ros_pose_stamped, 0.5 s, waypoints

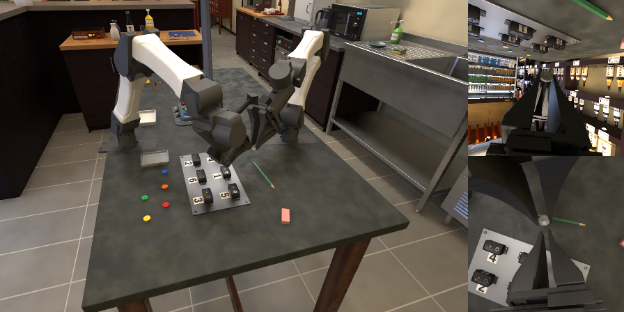R 280 105 970, -35 51 -79, 77 63 7, 7. L 260 131 956, 54 -63 -56, 79 61 7, 17. Camera 920 -6 1375, -82 9 -56, 10 100 2
right_pose: {position: {x: 0.2801, y: 0.1051, z: 0.9704}, orientation: {x: -0.396, y: -0.858, z: -0.170, w: 0.280}}
right_gripper: {position: 0.0075}
left_pose: {position: {x: 0.2597, y: 0.1305, z: 0.9562}, orientation: {x: 0.404, y: 0.785, z: -0.176, w: 0.435}}
left_gripper: {position: 0.0168}

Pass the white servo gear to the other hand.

right_pose: {position: {x: 0.3485, y: -0.0073, z: 0.9748}, orientation: {x: -0.294, y: -0.927, z: -0.188, w: 0.135}}
right_gripper: {position: 0.0077}
left_pose: {position: {x: 0.2634, y: 0.1261, z: 0.9386}, orientation: {x: 0.407, y: 0.798, z: -0.174, w: 0.409}}
left_gripper: {position: 0.0123}
